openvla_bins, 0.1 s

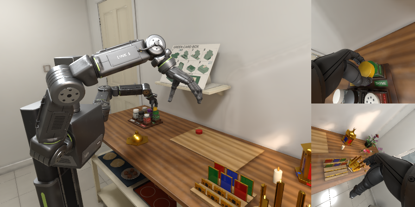R 99 -14 700, 5 96 29, 98 1 -21, 81, tips 13 -10 103, 18 89 104, 3 90 105, -11 90 102, -24 88 86. L -12 38 1627, 4 96 28, -42 27 -87, 41, tips 13 -12 104, 20 -66 105, 5 -65 105, -9 -36 47, -18 -35 43. Base. Camera 1491, -5 -96 -29

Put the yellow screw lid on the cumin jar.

128 128 128 128 128 128 255 128 128 128 128 128 128 128 128 128 128 128 128 128 128 128 119 124 144 127 116 125 82 128 128 128 128 128 128 128 128 128 128 128 128 128 128 128 128 128 128
